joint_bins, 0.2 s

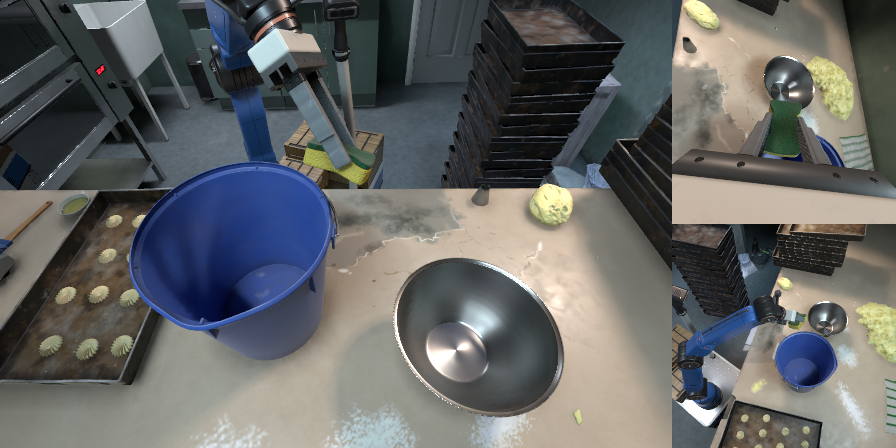R joints -46 13 47 14 83 123, 731 500 347, 23 59 -78, 92 14 38, 45. Camera 1078 652 637, -57 -29 -76, -39 92 -6

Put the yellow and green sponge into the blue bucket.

142 136 108 130 146 105 88
